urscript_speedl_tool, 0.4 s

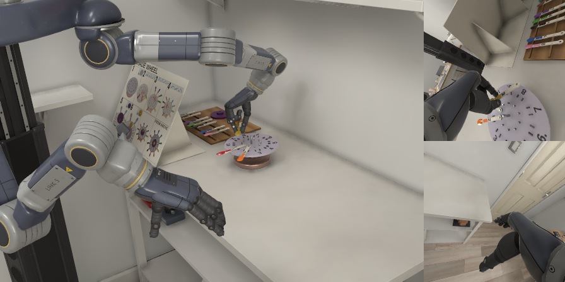R -81 487 725, 8 99 10, 100 -9 5, 96, tips 15 -12 123, 21 106 124, 4 106 125, -13 107 122, -28 104 102. L 45 586 1404, -1 99 -17, 99 -1 -13, 0, tips 15 -36 125, 16 -57 126, 7 -44 66, -10 -41 60, -20 -38 56. Base. Camera 1496, -3 41 91, 100 7 0

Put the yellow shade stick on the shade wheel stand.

speedl(in_tool([0.000, 0.000, 0.000, 0.00, 0.00, 0.00]), a=5) # right
rq_move(0) # right
set_thumb([0.000, 0.000, 0.000]) # right
set_index([0.000, 0.000, 0.000]) # right
set_middle([0.000, 0.000, 0.000]) # right
set_ring([0.000, 0.000, 0.000]) # right
set_little([0.000, 0.000, 0.000]) # right
speedl(in_tool([-0.173, 0.099, 0.025, -0.10, 0.03, -0.67]), a=5) # left
rq_move(255) # left
set_thumb([0.000, 0.000, 0.000]) # left
set_index([0.000, 0.000, 0.000]) # left
set_middle([0.000, 0.000, 0.000]) # left
set_ring([0.000, 0.000, 0.000]) # left
set_little([0.000, 0.000, 0.000]) # left
set_base([0.000, 0.000, 0.000])
